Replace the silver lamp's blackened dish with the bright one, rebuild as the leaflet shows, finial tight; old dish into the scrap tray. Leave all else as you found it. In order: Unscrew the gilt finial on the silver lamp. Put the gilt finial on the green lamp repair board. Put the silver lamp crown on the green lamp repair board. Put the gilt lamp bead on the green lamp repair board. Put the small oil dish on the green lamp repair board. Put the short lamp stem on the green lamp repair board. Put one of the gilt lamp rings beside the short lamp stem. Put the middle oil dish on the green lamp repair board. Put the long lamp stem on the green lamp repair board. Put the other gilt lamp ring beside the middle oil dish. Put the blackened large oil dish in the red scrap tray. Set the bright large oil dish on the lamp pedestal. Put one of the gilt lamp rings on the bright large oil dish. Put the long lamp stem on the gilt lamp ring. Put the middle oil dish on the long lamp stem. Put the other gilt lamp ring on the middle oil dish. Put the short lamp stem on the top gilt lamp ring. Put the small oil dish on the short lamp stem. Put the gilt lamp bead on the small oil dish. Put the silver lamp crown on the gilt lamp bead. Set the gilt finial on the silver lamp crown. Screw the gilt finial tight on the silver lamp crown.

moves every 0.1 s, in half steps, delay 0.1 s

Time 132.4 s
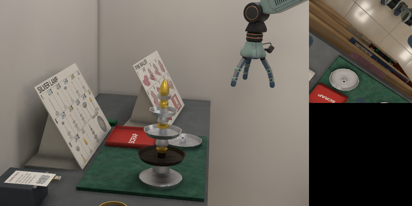C515 R594588655501600499502499400142t500418647i571541647m429541647e655493603

hold
B505501496
B517505487
B532509476
B544512467
B550513463
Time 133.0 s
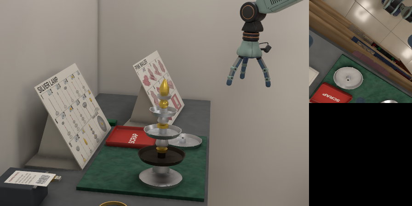C515 R589588657500600499497499400142t500418647i571541647m429541647e649493602

B549513464
B541511470
B528507478
B512503490
hold
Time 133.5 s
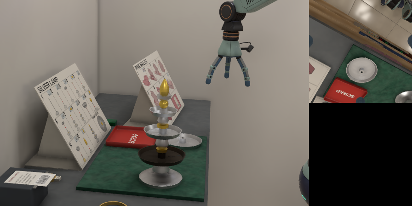C515 R573588660501600499486499401142t500418647i571541647m429541647e626493599

hold
hold
hold
hold
hold
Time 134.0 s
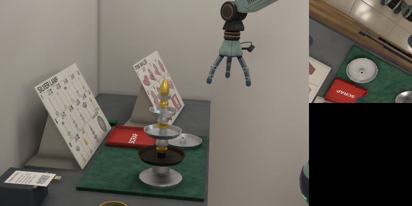C515 R574588660501600499486499401142t500418647i571541647m429541647e626493599

hold
hold
hold
R492488487500510500500t500511500i491495500m509495500
R483472473500524500500t500512500i490494500m510494500
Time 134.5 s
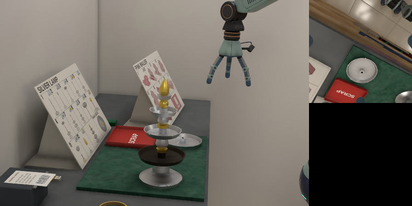C515 R574588660501600499485499401142t500418647i570541647m430541647e626493599

R470458456500542500500t500511500i491495500m509495500
R459446440500560500500t500507499i491495499m509495499
R450440429500580500500t500506500i491495500m509495500
R446438421499596502500t500505500i491495500m509495500
R448442422499602502500t500506500i490494500m510494500
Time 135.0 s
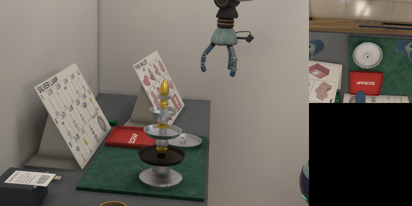C515 R564574645501600500435501424111t500435647i554531647m446531647e629491593

R449448423497606500500t500507500i490494500m510494500
R452454427497606500500t500508500i490494500m510494500
R452458430499606502500t500508500i490494500m510494500
R452464430499604502500t500508500i490494500m510494500
R452466430499606502500t500508500i490494500m511494500
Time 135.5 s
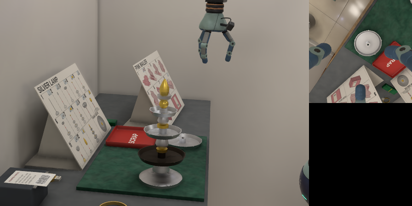C515 R550561625501600501401501513082t500446647i540523647m460523647e629491590

R452470430497606500500t500508500i490494500m510494500
R452474430496608502500t500511500i495497500m505497500
R452478427499608502500t500512500i495498500m504498500
R450480426499606502500t500512500
R448484422499606502500t500504499i492495498m508496498
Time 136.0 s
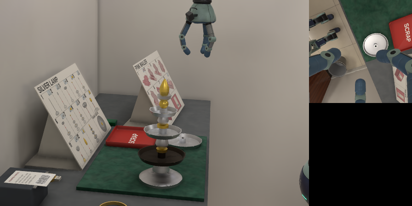C515 R537553605501600501457500590055t500461647i529517647m470517647e623493589

R446490421497608500500t500515495i479487491m521488491
R445496420499606502500t500503500i501500500m499500500
R442502413499606502500
R440512406499604502500
R437520407499598502500m495503501
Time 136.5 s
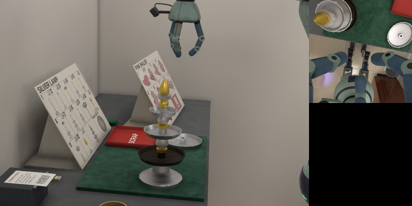C515 R522552583501600501552499585043t500469646i525514646m475514646e609498585

R443526416499580502500t500499500
R455528433499560502500
R470522453499540502500
R481514471499522502500
R491506489499510502500
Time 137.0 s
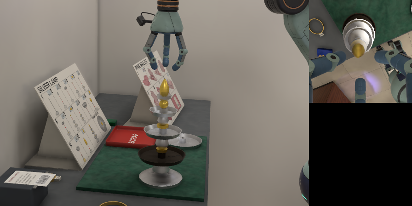C515 R510558564501600501591499542049t500467646i528516647m472516646e594508578

R497502498
R500500500
hold
R502504501t500505500i496498500m504498500
R506524502
R512546501497500500500t500505500i496498500
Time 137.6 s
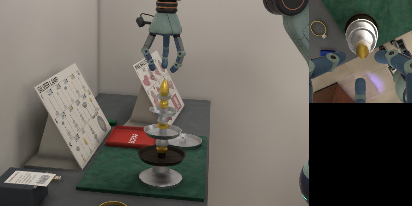C515 R509559563500600501592500539047t500468646i528516647m472516646e594508577

R507558500t500504499i495497499m505497499
R503560500t500513495i483490493m516491493
R500548500t500505499i494496498m506497498
R500530500t500497502i504502502m497502502
R501514498t500492503i509505504m491505504
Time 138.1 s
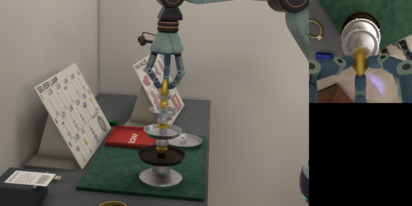C515 R510572563500600499592500539020t500481644i515509643m485509643e596506578

Rt500493502i508505503m493504503
R498500499t500498501i503502501m497501501
Ri500501500
Rt500506500i495497500m505497500
Rt500507500
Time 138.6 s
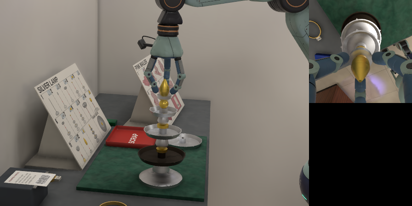C515 R510574563500600499592500539039t500473647i524514647m476513647e596506578

Rt500507500i495497500
Rt500507500i495497500m505497500
Rt500502499i495497500m505498500
Ri499499500m505498500
Rt500506497i494497497m504498498
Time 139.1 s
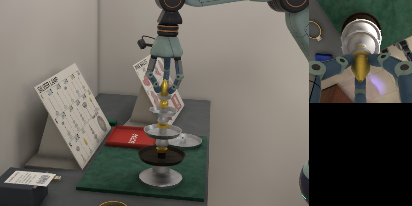C515 R510574563500600499592501539025t500479647i518511648m483510647e596506578

Rt500515494i485491492m513493493
Rt500518492i481489489m517490489
Rt500517493
hold
Rm516490491
Rt500517492i481488489m517489490
Rt500516493i482488490m516490491
hold
R502500501
R502504501500498500500
R502506501501494498500t500517492i481488489m517489490
R500506500501490498500t500519491i479487487m520488488
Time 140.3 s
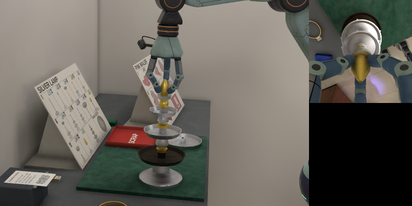C515 R510575563499600499592501540022t500481647i517510647m484509646e596506578

R500506500500486500500t500521489i477485485m522487486
R502506501500482500500t500521489i477484485m523487485
R502506501501482498500
R500506500501484498500m524488485
R500506500500482500500
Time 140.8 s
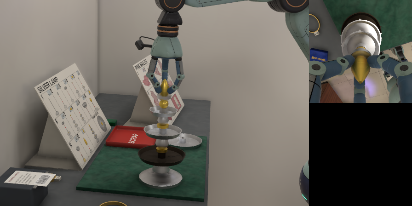C515 R510575563500600500585500552021t500482647i516511646m483508646e596506578

R503506500500482500500
R503506500501482498500
R500506500501482498500i478482485
R502506501501482498500
R502506501500482500500
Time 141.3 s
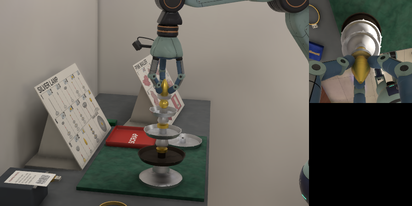C515 R510575563500600500576501565021t500482647i516511646m483508646e596507578

R500506500500482500500i479482485m525490485
R500506500501482498500
R500506500501482498500
R502506501500482500500
R502506501500482500500
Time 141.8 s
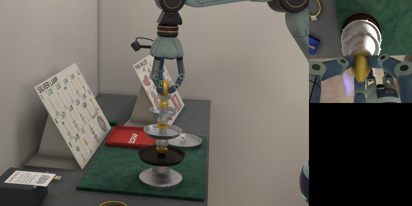C515 R510575563500600500564501577021t500482647i516511646m483508646e596507578

R500506500501482498500i479481485
R500506500501484498500
R500506500500482500500
R502506501500482500500
R500506500501482498500
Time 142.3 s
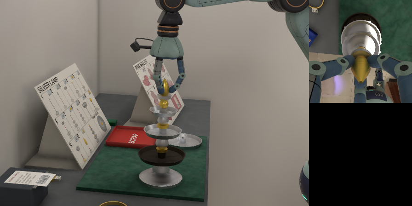C515 R510575563499600499551501586021t500482647i516511646m484508646e596506578

R500506500501482498500
R500506500500482500500
R500506500500484500500
Ri479480485m525490486
R500506500501496498500
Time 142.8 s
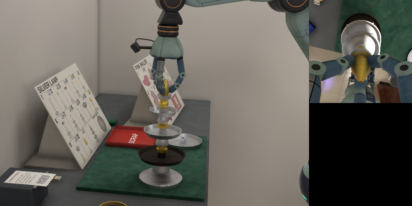C515 R510575563500600499538501592021t500482647i516510646m484508646e596506578

hold
hold
R500506500500490500500t500520490i479482485m523489486
R500506500500480500500t500519491i479483486m522489487
R500506500500474500500
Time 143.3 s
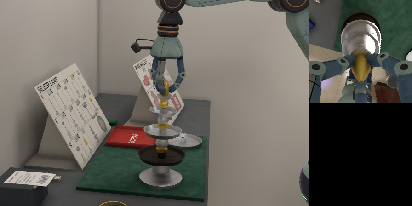C515 R510575563500600499533501594021t500482647i518509647m485510646e596506578

R500506500501470498500i480484487m520489488
R500506500501466498500
R500506500500462500500
R500506500500456500500t500518491
R500506500502448501500i480485487m519489488
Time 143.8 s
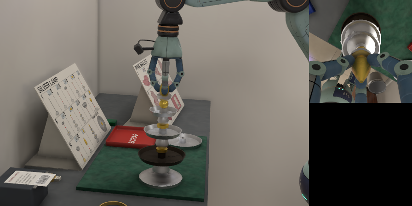C515 R511575563500600499503501600022t500482647i518509647m485510646e596506578

R498506499503442500500t500518492m519489489
R498506499501436498500
R498506499500428500500
R500506500500416500500
R498506499502402501500
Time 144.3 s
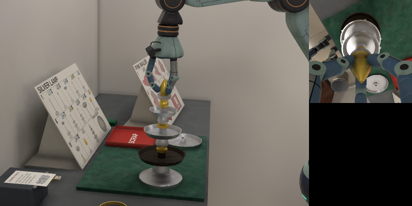C515 R511575563500600499446500584022t500482647i518509647m485510646e596506578

R498506499503392500500
R498506499503386500500
R498506499502384501500t500517492m519487488
R500506497500382500500
R500506497502380501500
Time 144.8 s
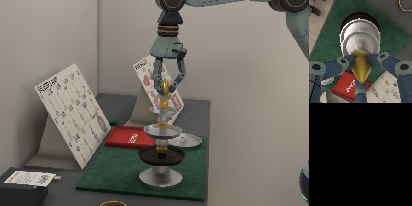C515 R510574564500600499400500498022t500482647i518510647m484510646e596506578

R500506497502380501500
R500506497502382501500i480485487
R500506497503382500500
R501506498503382500500
R501506498500382500500
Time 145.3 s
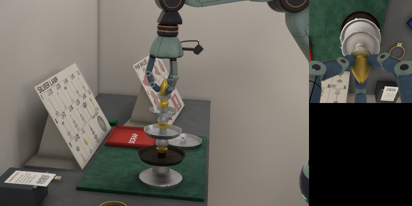C515 R510574564500600500458500409022t500482647i517510646m484509646e596507578

R501506498500382500500
R501506498502382501500
R501506498502382501500
R503506500501380498500
R503506500501382498500
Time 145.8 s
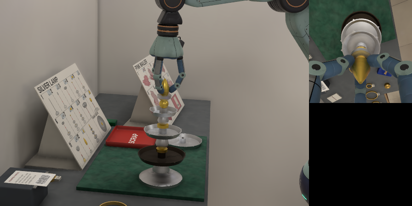C515 R510574563499600500561500421022t500482647i517509646m484509646e596506578

R503506500500382500500i480486488
R503506500500390500500
R503506500500430500500
R500506500500474500500
hold
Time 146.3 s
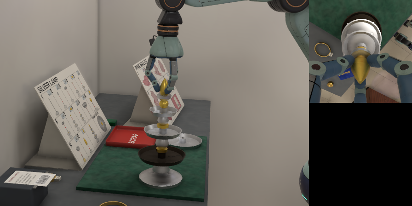C515 R510574563499600499600500494022t500481647i517509646m484509646e596506578

hold
R502506501501502498500t500514494i485489492m515491492
R502506501501504498500t500505499i495496498m505497498
Rt500499500i501501500m499500500
R500506500500512500500t500497500i503502500m497502500
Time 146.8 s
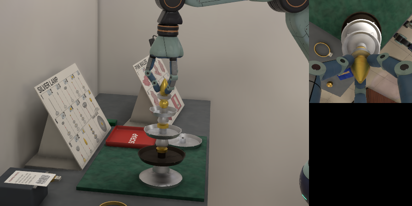C515 R510574563500600500600500493023t500480647i518510647m483509646e596506578

R500506500498550499500t500495499i504503500m496502500
R500504500498588499500t500494499i505503500m494504500
R500500500498606499500t500495499i503502500m496503500
R500498500498608499500t500498500
R500498500498610499500
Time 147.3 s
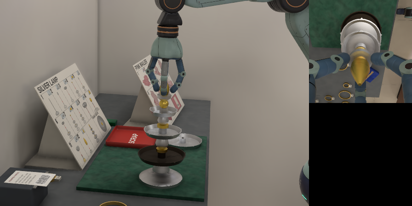C515 R510575563500600499574500433037t500473646i523513647m477513646e596507578

R500500500500610500500t500501500
R500500500500610500500
R500500500498610499500
R500500500498610499500
R500500500498612499500
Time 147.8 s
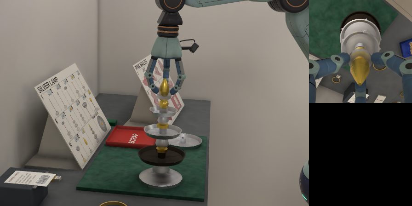C515 R510575563500600500482500402036t500474647i523513647m477513646e596506578

R500500500498612499500
R500500500498608499500
R500500500498610499500
R500498500500612500500
R500498500500610500500
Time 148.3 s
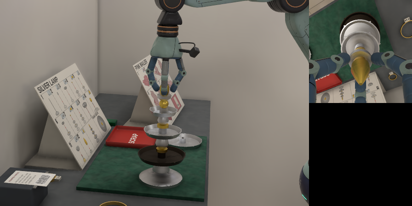C515 R510575563500600500406500467036t500474647i523513647m477513646e596507578

R500500500498610499500
R500500500498610499500
R500500500500608500500
R500500500500610500500
R500500500497610500500
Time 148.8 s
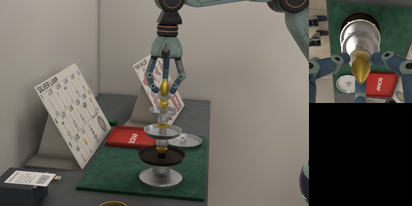C515 R510574563500600500423500564036t500474647i523513647m477513646e596507578

R500500500497610500500
R500498500500608500500
R500498500500608500500
R500500500498610499500
R500500500498610499500
